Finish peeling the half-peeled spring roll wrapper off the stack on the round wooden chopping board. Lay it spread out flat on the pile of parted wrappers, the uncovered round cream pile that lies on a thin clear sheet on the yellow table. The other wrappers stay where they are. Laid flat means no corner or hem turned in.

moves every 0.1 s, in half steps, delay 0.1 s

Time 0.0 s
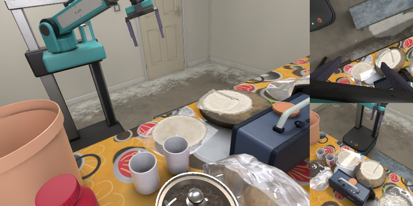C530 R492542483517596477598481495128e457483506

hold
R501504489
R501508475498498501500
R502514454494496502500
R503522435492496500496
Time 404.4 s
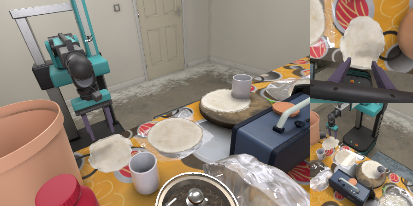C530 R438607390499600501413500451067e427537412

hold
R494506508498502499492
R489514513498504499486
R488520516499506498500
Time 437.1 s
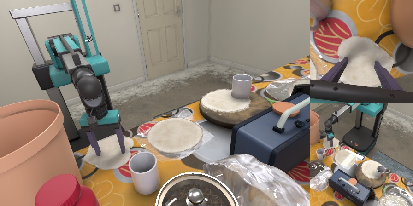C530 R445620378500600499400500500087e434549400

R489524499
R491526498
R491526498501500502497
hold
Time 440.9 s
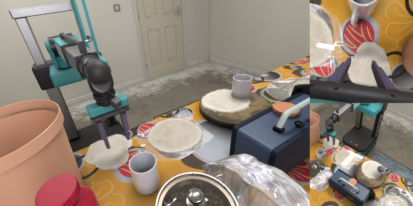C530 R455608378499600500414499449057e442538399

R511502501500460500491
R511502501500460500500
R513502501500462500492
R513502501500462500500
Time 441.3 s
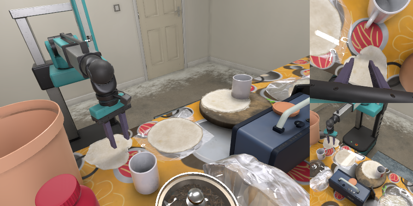C530 R458608379499600500432499427040e445539400

R511502501500462500494
R511502501500464500500
R511502501502466499496
R511504501502468499500
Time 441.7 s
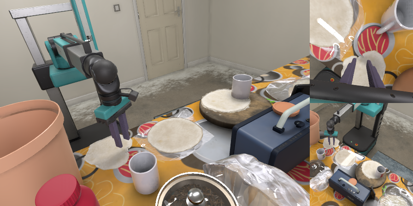C530 R460609379499600500454499411030e447539400

R511504501500472500500
R511502501500474500500
R509502502500476500500
R506502500500480500500
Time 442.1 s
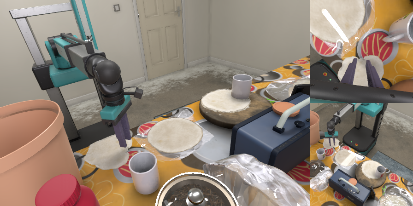C530 R462609379499600500473500404030e449539400

R506502500500484500500
R508502500500486500500
R508504500500488500500
R506504500500490500500
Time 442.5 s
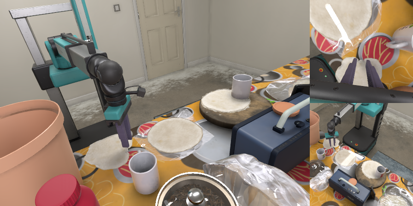C530 R464610379499600500484500401030e450540400

R504502501500494500500
R504502501
R504506501
R502514499
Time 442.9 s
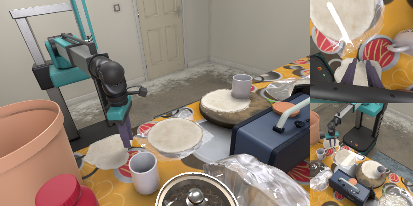C530 R465611379499600500488500401030e451540400

R500522500500500500503
R498526501
R500528500500500500505
R500526500
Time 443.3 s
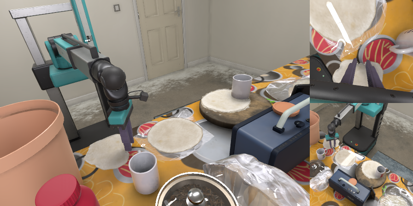C530 R465615379499600500488500401030e451544400

R500520500
R500510500
hold
R500500500
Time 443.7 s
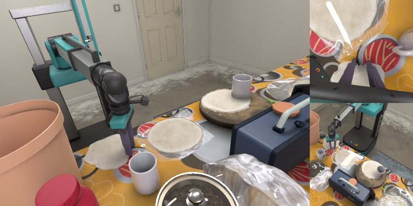C530 R465619379499600500488500401035e451548400

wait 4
R500502500
R500508500
R500514500
R500514500
R500518500
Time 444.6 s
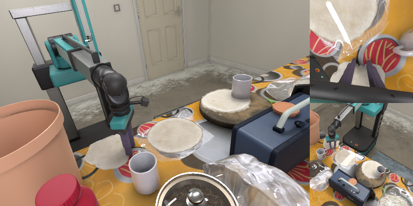C530 R465620379499600500488500401035e451548400

R500522500
R500524500
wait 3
R500526500
R502528499502496499505
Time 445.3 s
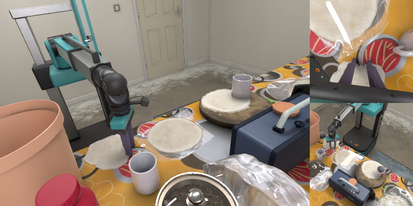C530 R465620379499600500488500401035e452549399

R506528498502488499500
R508528498502482499510
R512528497502482499500
R512528497502482499511
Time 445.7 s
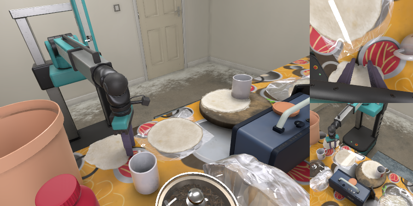C530 R465620379498600500497500400044e452549399

R514528498501484498500
R514528498501486498506
R514528498501488498500
R513528496501488498506
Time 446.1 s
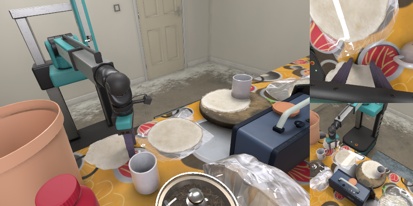C530 R467620379498600500507500400056e454549399

R513528496501488498500
R514526498501492498500
hold
R510526497501498498500
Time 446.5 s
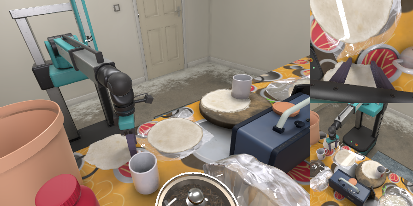C530 R468620379498600500513500401061e455549399

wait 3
R508528498
R508530498501494498500
R512532499501488498500
R514532498501486498503
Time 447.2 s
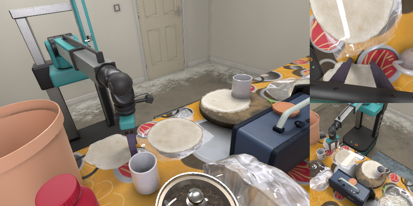C530 R468620379497600500515500401061e456549399

R514532498501484498500
R516532498501482496500
R516532500503482495500
R518532499501484496500
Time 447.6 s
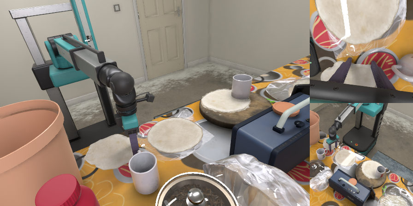C530 R470620379497600499525500403064e457549399

R518532499501484498500
R518532499501482498504
R518532499501482496500
R518534499503486495500
